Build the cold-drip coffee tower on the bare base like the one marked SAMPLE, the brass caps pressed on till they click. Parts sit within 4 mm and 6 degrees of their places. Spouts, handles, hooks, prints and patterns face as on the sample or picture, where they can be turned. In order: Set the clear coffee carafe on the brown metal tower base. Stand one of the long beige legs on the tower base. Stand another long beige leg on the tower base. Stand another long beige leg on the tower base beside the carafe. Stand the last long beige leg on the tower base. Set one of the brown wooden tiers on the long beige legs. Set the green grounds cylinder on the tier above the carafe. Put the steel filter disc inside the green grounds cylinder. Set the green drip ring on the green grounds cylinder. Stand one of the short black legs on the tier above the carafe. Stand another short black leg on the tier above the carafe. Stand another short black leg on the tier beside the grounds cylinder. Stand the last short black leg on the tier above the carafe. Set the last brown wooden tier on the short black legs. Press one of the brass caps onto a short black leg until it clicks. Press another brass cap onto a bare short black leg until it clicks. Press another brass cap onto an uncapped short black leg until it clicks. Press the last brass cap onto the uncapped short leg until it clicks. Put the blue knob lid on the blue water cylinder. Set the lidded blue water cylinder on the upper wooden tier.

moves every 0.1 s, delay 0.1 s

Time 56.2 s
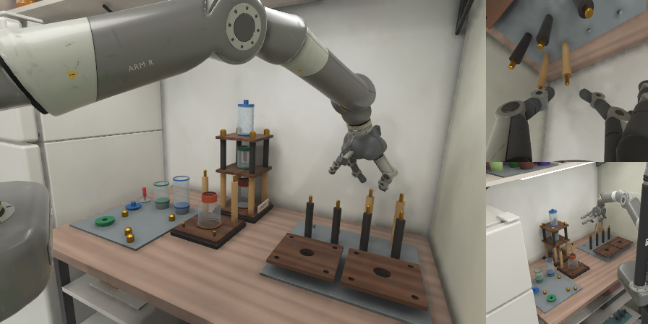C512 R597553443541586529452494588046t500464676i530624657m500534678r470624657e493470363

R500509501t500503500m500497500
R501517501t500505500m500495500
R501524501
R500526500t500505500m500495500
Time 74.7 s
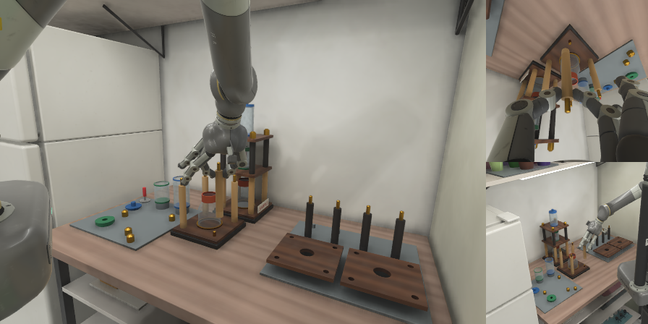C512 R483548437483584552403496476015t500480675i530596676m500518677r470602674e483437317

R495517500
R500510499500499500500
hold
hold
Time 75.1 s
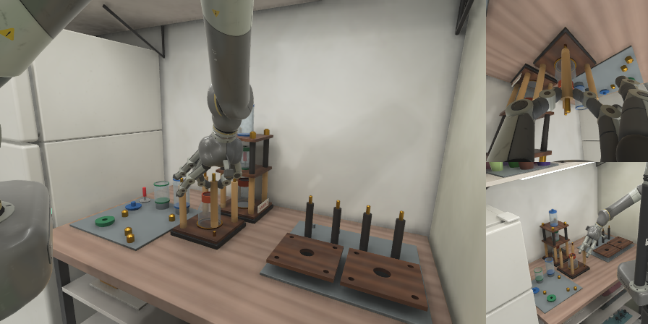C512 R481555437481584551404495473015t500480675i530596676m500518677r470602674e486441320

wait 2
R500500500
R501502500
R501504500501500501500
R501505500
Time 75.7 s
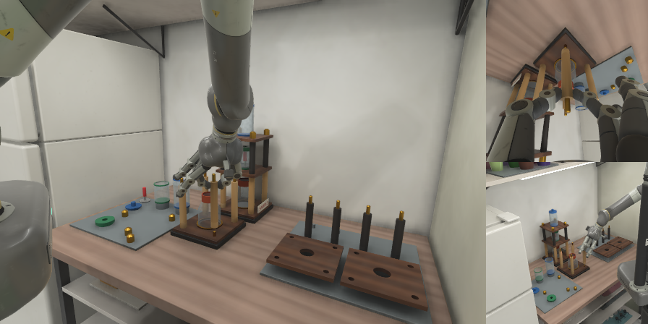C512 R481555437481584551404495473015t500480675i530596676m500518677r470602674e487441320

R501505499501501501500
R500505500
R500505500500500500500
R500505500
